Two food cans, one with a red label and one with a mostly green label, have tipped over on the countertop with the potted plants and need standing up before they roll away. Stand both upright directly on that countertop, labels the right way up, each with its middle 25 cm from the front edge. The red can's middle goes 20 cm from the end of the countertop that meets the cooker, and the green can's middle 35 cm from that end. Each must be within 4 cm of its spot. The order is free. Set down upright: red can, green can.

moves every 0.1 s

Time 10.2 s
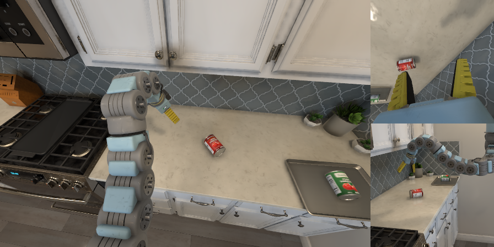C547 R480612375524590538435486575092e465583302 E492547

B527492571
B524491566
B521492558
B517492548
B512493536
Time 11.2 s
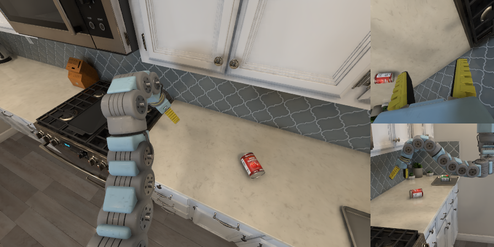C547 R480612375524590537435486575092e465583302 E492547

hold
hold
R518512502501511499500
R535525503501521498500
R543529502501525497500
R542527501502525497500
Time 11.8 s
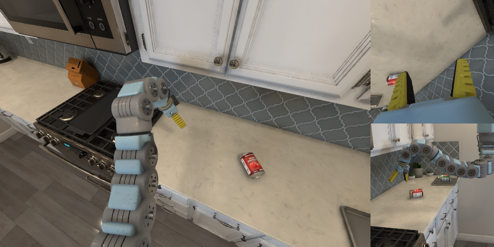C547 R490620376532589532451487586092e467587305 E492547

R543527499502525497500
R544526496502526498500e510508511
R544524495502526498500
R544524494502525498500
R545522492503525499500
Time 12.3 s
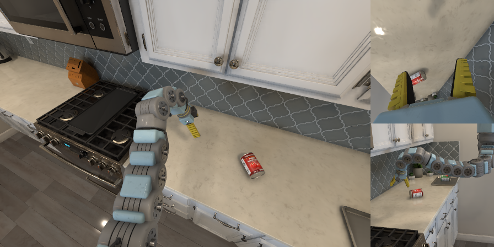C547 R517635374549586513501485599092e474593312 E492547

R544522490502525500500
R545521488502525500500
R544519487502525499500
R544519484501525500500
R543518484501524501500
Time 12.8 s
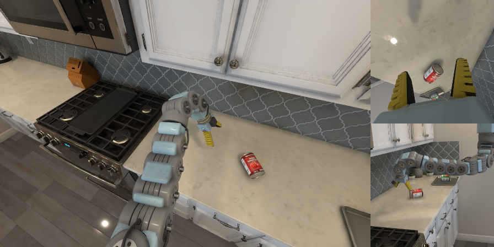C547 R541647368550586491547482586092e489594320 E492547

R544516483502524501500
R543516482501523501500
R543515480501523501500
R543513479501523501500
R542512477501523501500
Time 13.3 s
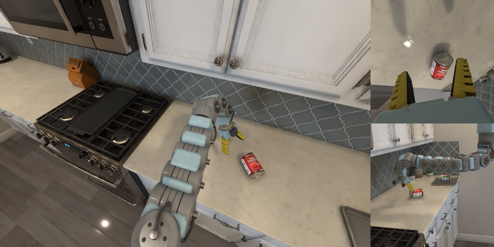C547 R565655357541587472580481557092e512594325 E492547

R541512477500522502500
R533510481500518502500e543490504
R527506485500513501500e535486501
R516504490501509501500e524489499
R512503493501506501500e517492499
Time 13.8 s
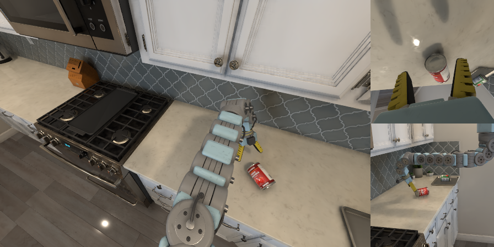C547 R582661347529588461594482529092e532591327 E492547

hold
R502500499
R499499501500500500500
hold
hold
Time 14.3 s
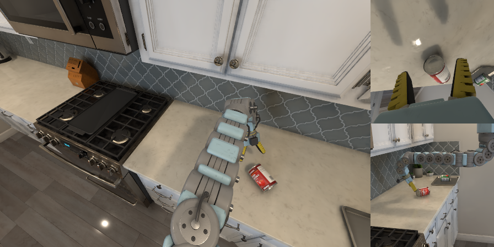C547 R583660347527588461595482527092e535588327 E492547

R506501488496496503500
R512502475491492505500
R515503470490490506500
R513506471491491506500
R513516474494494503500
